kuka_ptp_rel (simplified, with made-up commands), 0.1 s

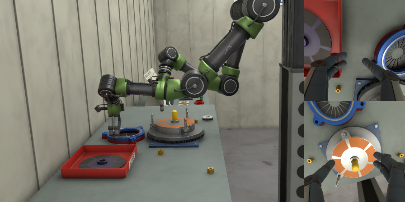R joints -22 12 115 30 -100 138, 478 -5 159, -1 -4 -100, -23 -97 4, 93, tips 0 -56 146, 12 54 146, -12 54 146. L joints 3 36 61 43 -97 92, 681 177 79, 0 -4 -100, 0 -100 4, 36, tips 0 28 145, 12 -26 146, -12 -26 147. Torso joints 673. Base. Camera 301 1611 519, 15 -97 -20, -99 -14 -6

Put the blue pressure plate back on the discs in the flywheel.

R: PTP_REL {A1 1.00, A2 1.32, A3 -1.93, A4 0.74, A5 -0.33, A6 -1.48}
R: GRIP(72.9)
R: SET_thumb({thumb_x 0.0, thumb_y 4.2, thumb_z -0.3})
R: SET_index({index_x 0.0, index_y -4.1, index_z -0.3})
R: SET_middle({middle_x 0.0, middle_y -4.1, middle_z -0.3})
L: GRIP(36.2)
